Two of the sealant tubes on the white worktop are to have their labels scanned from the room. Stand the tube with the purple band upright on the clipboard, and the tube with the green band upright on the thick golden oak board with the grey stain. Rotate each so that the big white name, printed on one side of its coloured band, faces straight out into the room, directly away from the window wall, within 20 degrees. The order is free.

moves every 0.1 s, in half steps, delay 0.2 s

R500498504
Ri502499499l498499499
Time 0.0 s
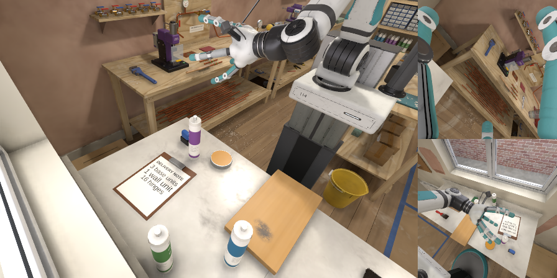C542 R511553413431534564567497574158t500410647i585472647m553573647r447573647l415472647e615474431

Ri510497495l490497495
R501500502i519494489l481494489
Ri518494489l482494489
Ri516495489l484495489
Ri512496491l488496491
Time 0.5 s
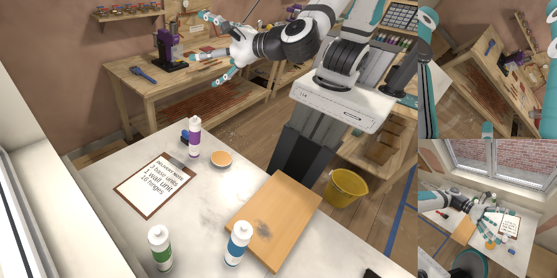C542 R511553413431534564567497574158t500410647i594469642m553573647r447573647l406469642e615474431

hold
hold
R501500502
R497512490493500499500t500504500m498497500r502497500
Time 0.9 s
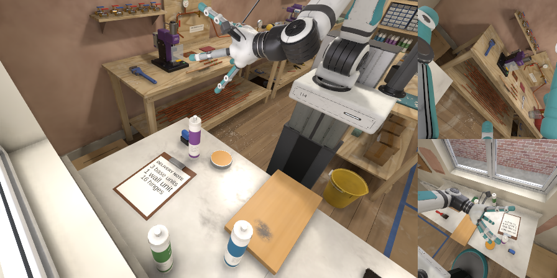C542 R511553413431534564567497574158t500410647i612463629m553573647r447573647l388463629e615474431

R492526475484502499500t500507500m496494500r504494500
R486542460476504496500t500510500m494492500r506492500
R485556447470504495500t500510500m494492500r506492500
R486562440467504497500t500509500m494492500r506492500
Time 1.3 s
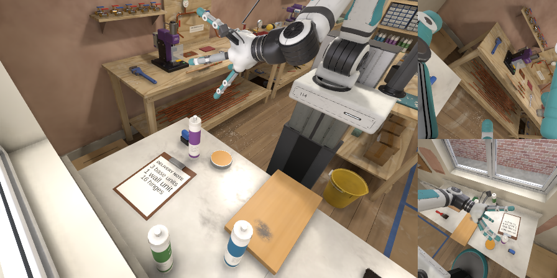C542 R510557408432539562568502573152t500416647i613463629m550568647r450568647l387463629e613475429

R486564436462506497500t500507500m494491500r506491500
R486562436461506497500t500505500m494491500r506491500
R486558437461504497500t500505500m494491500r506491500
R490556440461504497500t500506500m494491500r506491500
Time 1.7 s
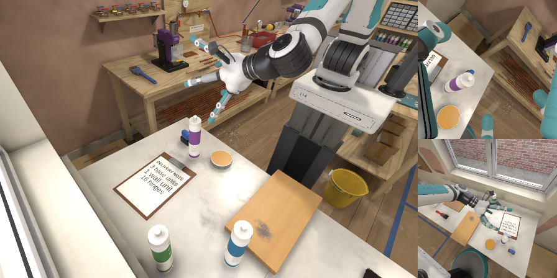C542 R507572394436556553572519567128t500427647i613463629m542558647r458558647l387463629e606478422

R491552442461504497500t500507500m493491500r507491500
R490550445463504498500t500508500m497497500r503497500
R488546445462504499500t500508500m497497500r503497500
R492546448461504497500t500508500
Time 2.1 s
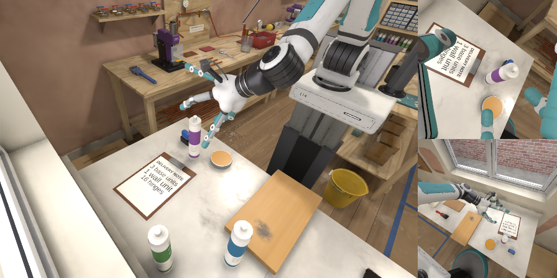C542 R504585380438570537574536557106t500434647i613463629m535547647r465547647l387463629e601481417

R493542450461504497500t500499500m498497500r502497500
R492540453462504497500t500509499i497501502m492489498r508489498l503501502
R491538455462504497500t500502500i500501500m500499500r500499500l500501500
R492536457462504497500t500506499i500501500m498498499r502498499l500501500
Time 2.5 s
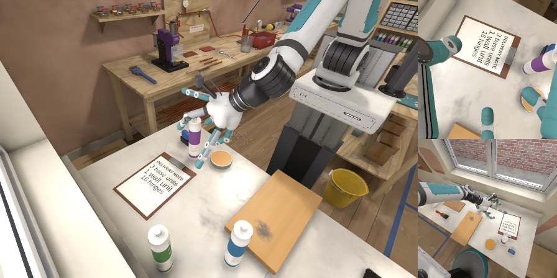C542 R502595367440578518577549541097t500441647i613463629m532545647r468545647l387463629e597484413

R493534459462504495500t500499500i502499498m504505500r496505500l498499498
R494534461462504495500m502503500r498503500l499499499
R495532462462506495500
R494530465462506492500
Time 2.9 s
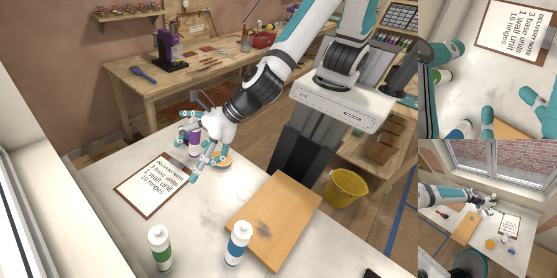C542 R500604356444582497580556523091t500446646i612464630m531543646r469543646l388464630e594486412

R494528465462504492500
R492526466462504492500
R493526468464504491500
R493524468463504489500
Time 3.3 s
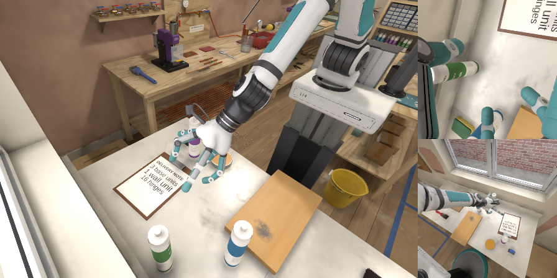C542 R499610348447582479583555506094t500445647i613463629m532544646r468544646l387463629e589489411

R494524470463506489500
R493522472464504487500
R494520474464504487500
R495522476464504487500
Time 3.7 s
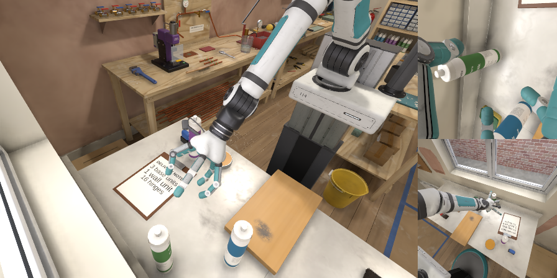C542 R497616339452577459587548488094t500445647i613463629m532544646r468544646l387463629e583494409

R494520474464504487500
R492518475465502484500
R493518477465502484500
R494518479465502484500
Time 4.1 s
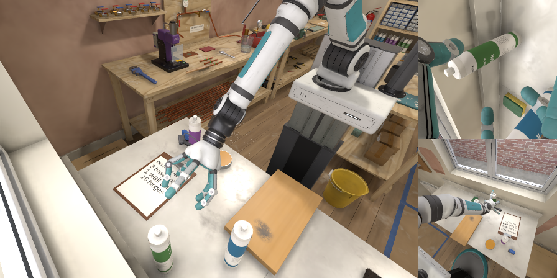C542 R496621332458567438591531473094t500445647i613463629m532544646r468544646l387463629e576500408

R492516479466500486500
R493512481469500487500
R495510485471500488500
R496508488477498489500
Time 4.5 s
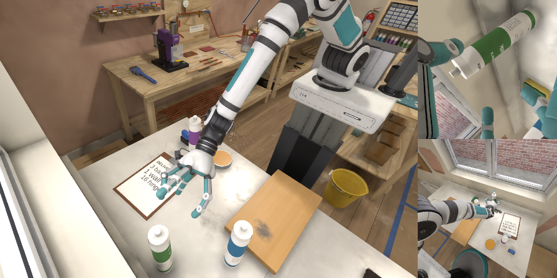C542 R494625326465554423593512466094t500445647i613463629m532544646r468544646l387463629e569508407

R499506494485498492500
R499502498491500496500
hold
R501498502
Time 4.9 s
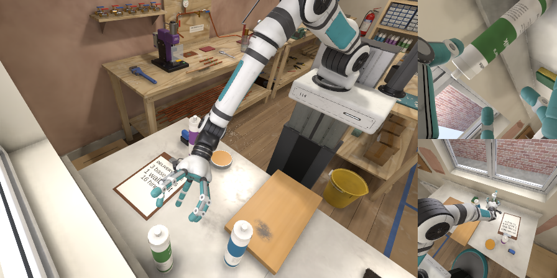C542 R493626323469544416594500466094t500445647i613463629m532544646r468544646l387463629e564515406

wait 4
R502496504
hold
hold
hold
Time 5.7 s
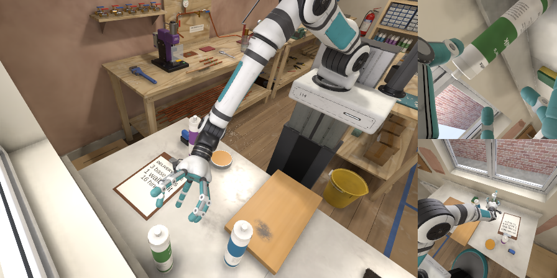C542 R493626323469544415594500466094t500445647i613463629m532544646r468544646l387463629e563516406

hold
hold
R501498502
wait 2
R486500480t500503500m498497500r502497500
R469502457501500502500t500507500m496495500r504495500
R468512445t500510500m494492500r506492500
R476520443t500511500m494491500r506491500
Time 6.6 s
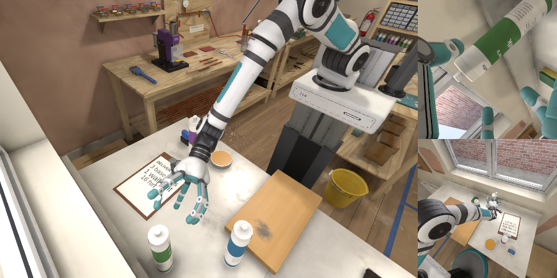C542 R491626320469544415594500466091t500446647i613463629m531543646r469543646l387463629e563517406

R482520455t500504500m498497500r502497500
R489514470t500508498i498501502m496494499r504495499l502501502
R495506482500500500500t500502500i500501500m499499500r501499500l500500501
R497502490t500504500i501500500m498497500r503497500
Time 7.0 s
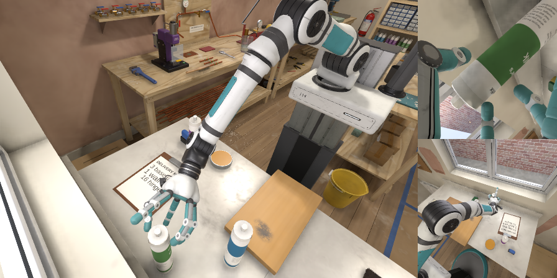C542 R485631308469544416594500466072t500456647i613463629m526536647r474536647l387463629e561526400

Rt500505499i500500501m497496499r503496499l501500501
Rt500516495i496501504m491488496r509488496l503501503
Rt500500501i499500500m499499500r500499500l499500499
Rt500503500i499500500m498497500r502497500l499500499
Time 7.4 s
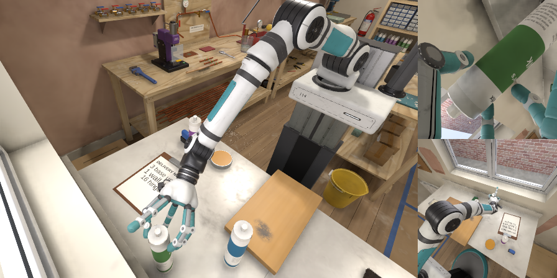C542 R484632306469544416594500466061t500463645i613463629m523532646r477532646l388464630e561529398

Rt500492502i504499496m504505502r496504502l498499498
Rt500495501i504499496r498503501
Rt500498501m501502501r499501501
Rt500504501m498497501r502497501
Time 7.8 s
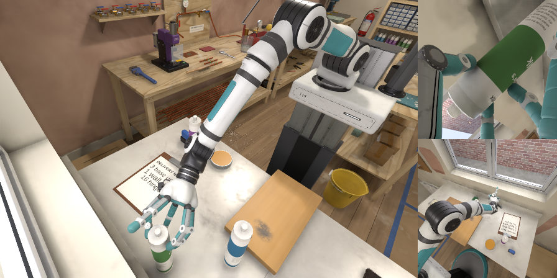C542 R484632306469544416594500466054t500465646i608465633m521529645r479529646l389464631e561529398

hold
Rt500505500m497496500r503496500
Rt500506500m497495500r504495500
Rt500506500m497496500r504495500
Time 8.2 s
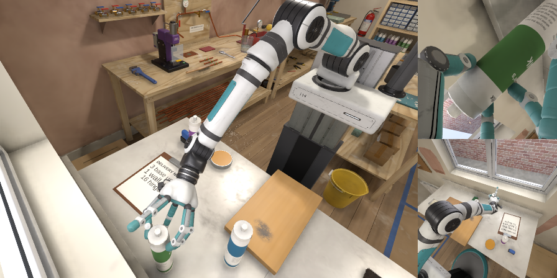C542 R484632306469544416594500466055t500465647i609465633m521529647r479529647l387463629e561529398

Rt500500499m497496500r502498500
R501498502t500504498m498498499r502497498
Rt500514494i502499498m494491496r507490495l502501502
Rt500523489i499500501m490485491r511484491l505502504
Rt500526486i496501503m487482489r513481489l507503506
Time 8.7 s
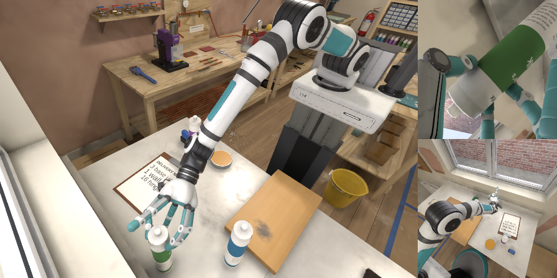C542 R484632306469544416594500466047t500467647i609465633m518525647r481526647l387463629e561529398

R501490502t500525487i495502504l506502505
R502478504i494502504m489482490l506502505
R507458510500496500500i494502504r511481490l506502505
R515442521500492500500i494502504m489481490r509480491l506502504
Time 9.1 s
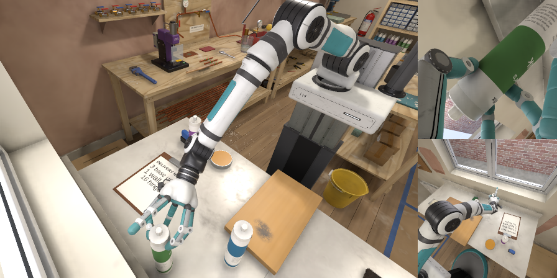C542 R484632306469544416594500466044t500471646i606466635m517525646r483525646l393465634e561528398

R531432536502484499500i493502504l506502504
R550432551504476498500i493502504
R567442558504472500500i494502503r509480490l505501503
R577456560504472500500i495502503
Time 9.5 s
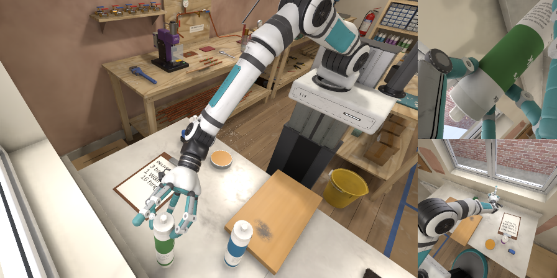C542 R487623309473545415595500470043t500471646i599468640m517524646r484525646l400468640e563519403

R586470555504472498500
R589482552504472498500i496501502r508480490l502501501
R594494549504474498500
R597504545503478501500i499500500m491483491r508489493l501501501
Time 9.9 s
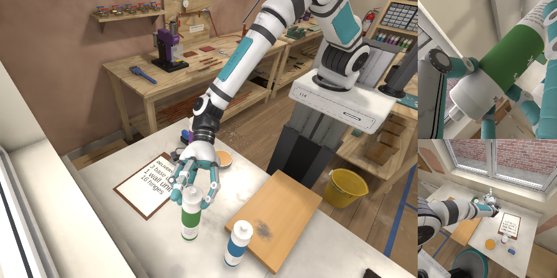C542 R505611322492548413600501492043t500471646i591471644m517524646r484525646l405469643e569505411

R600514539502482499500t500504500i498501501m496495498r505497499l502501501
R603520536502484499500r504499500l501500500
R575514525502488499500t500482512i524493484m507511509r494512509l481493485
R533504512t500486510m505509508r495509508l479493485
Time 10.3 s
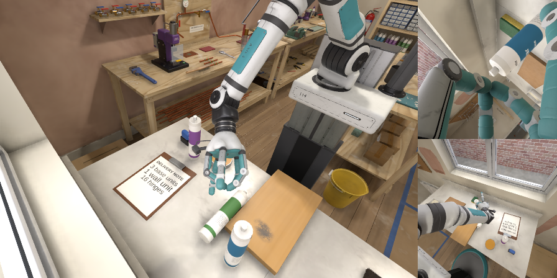C542 R526612332506550414600501507001t500494635i589471645m506507637r493507637l407470644e574498415

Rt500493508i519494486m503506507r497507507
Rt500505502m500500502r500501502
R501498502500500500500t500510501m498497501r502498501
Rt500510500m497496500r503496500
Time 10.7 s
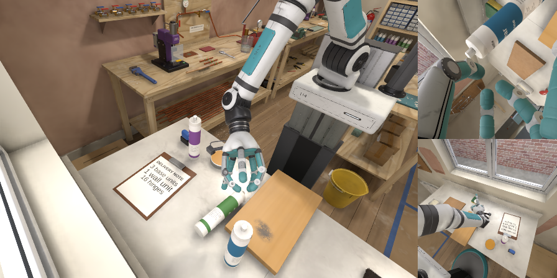C542 R536614335510551414599501512021t500481645i609465633m511515645r489515645l391464632e576496415

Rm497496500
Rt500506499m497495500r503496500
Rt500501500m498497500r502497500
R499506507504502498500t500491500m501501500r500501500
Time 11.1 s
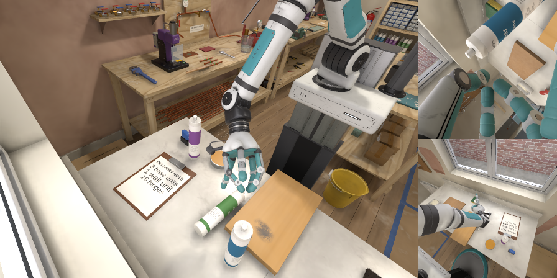C542 R536614335510551414599500512009t500492647i613464629m509512647r491513647l387463629e576496415

R496518515510506493500t500486501m504505500r497504500
R494530523519512488500t500485500m506508500r495507500
R492538529524518486500t500488500m507510500r493509500
R492542529528520484500t500489499m507510500r493510500
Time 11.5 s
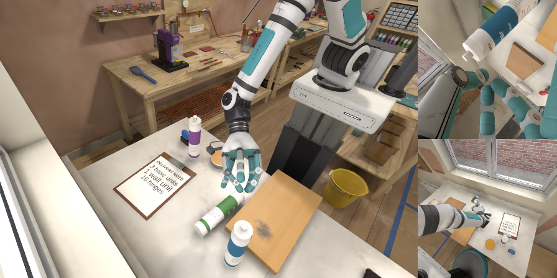C542 R535616336510553416599498510012t500487647i613464629m508511647r492512647l387463629e576496415

R492542529527520482500t500489500m507510500r493510500
R491540527527520482500t500489500m507510500r493510500
R491538527527522482500t500489500m507510500r493510500
R493534526525522483500t500490500m506509500r494509500
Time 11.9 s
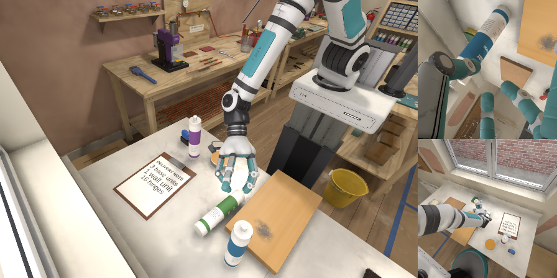C542 R533624341507566425599486497036t500473647i613464629m515521647r485521646l387463629e576496415

R495532525524524481500t500494500
R494532523523524479500
R493530521523522479500r499501500
R493528521522522478500
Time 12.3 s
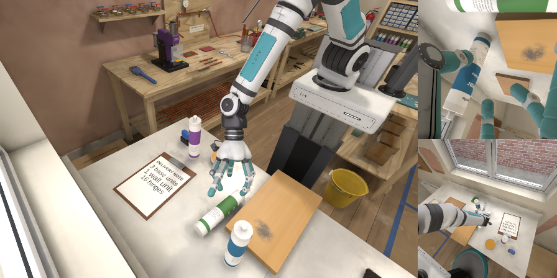C542 R531634348506580440593473474064t500459647i613464629m524532647r477533646l387463629e575498413

R493528521522522478500
R493528521522522478500
R495526521525522478500
R495526521524520481500
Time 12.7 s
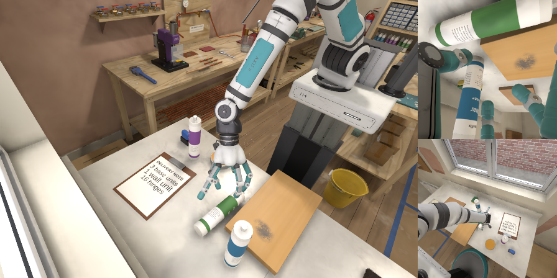C542 R530640352510587451583466456067t500459647i613464629m524534647r476534646l387463629e572502411

R496524520523516484500
R496518515519512488500
R499514512514510493500
R502508508509506496500
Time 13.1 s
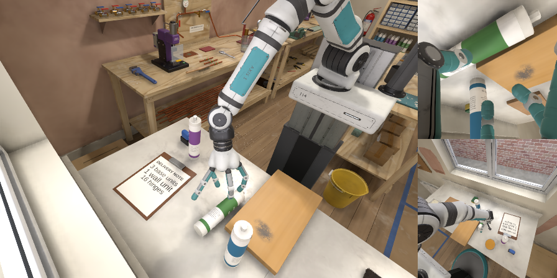C542 R529647357518592467568464437067t500459647i613464629m524534647r476534646l387463629e568507409

R502502504
hold
R501498502500500500500
hold
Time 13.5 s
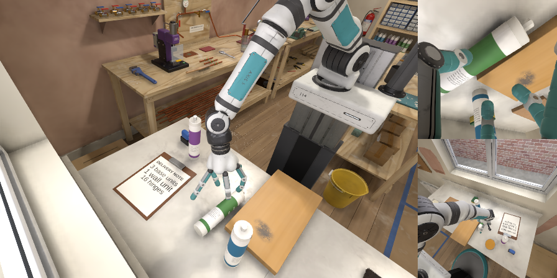C542 R528650359521594473564466431067t500459647i613464629m524534647r476534646l387463629e567509408

hold
R505516497
R511542490498498501500
R512560485
R514564484
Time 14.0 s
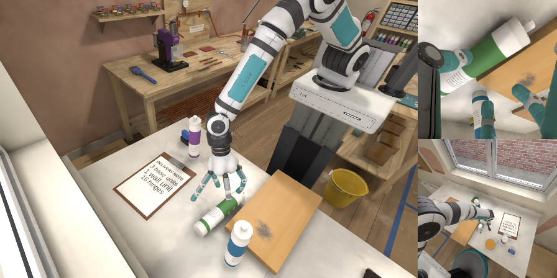C542 R529653358521594473564466431067t500459647i613464629m524534647r476534646l387463629e567510407

R513556487499500503500
R511540490
R507524496
R504512500
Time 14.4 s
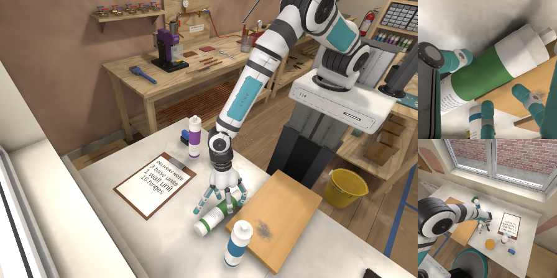C542 R531665355520594472565466432067t500459647i613464629m524534647r476534646l387463629e564519402

R503504501
hold
hold
R501498502t500501500m499499500
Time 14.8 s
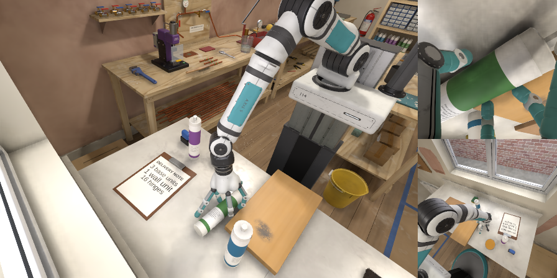C542 R532669354520594472565466432067t500459647i613464629m524534647r476534646l387463629e563522400

Rt500505500m497496500r502497500
R501500502r502496500
Rt500505500m497496500r502496500
Rt500505500m497496500r503496500
Rt500505500m497496500r503496500
Rt500501500m497496500
